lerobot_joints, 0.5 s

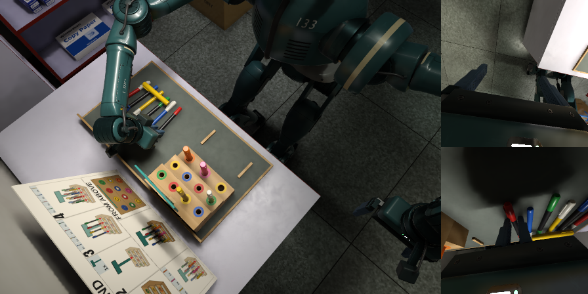R joints 90 16 -100 57 -68 104 -144, 492 -122 28, -47 -5 -88, 11 -99 0, 15. L joints 15 110 -6 106 112 -94 13, 337 473 188, 0 0 -100, 0 -100 0, 110. Torso joints 306. Base. Camera 598 267 824, -24 -25 -94, -70 72 -2
{"right_j1.pos": 89.7, "right_j2.pos": 15.5, "right_j3.pos": -100.3, "right_j4.pos": 57.2, "right_j5.pos": -68.1, "right_j6.pos": 104.3, "right_j7.pos": -144.1, "right_grip.pos": 14, "left_j1.pos": 15.1, "left_j2.pos": 110.5, "left_j3.pos": -6.1, "left_j4.pos": 105.6, "left_j5.pos": 111.6, "left_j6.pos": -93.8, "left_j7.pos": 12.7, "left_grip.pos": 100, "t1.pos": 305.8, "forward.pos": 0.0, "left.pos": 0.0, "turn_left.pos": 0.0}

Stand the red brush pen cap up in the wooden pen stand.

{"right_j1.pos": 90.8, "right_j2.pos": 15.5, "right_j3.pos": -99.7, "right_j4.pos": 57.6, "right_j5.pos": -67.7, "right_j6.pos": 105.2, "right_j7.pos": -143.4, "right_grip.pos": 0, "left_j1.pos": 15.2, "left_j2.pos": 110.4, "left_j3.pos": -6.2, "left_j4.pos": 105.7, "left_j5.pos": 111.6, "left_j6.pos": -93.8, "left_j7.pos": 12.7, "left_grip.pos": 100, "t1.pos": 305.8, "forward.pos": -0.1, "left.pos": -0.1, "turn_left.pos": 0.0}
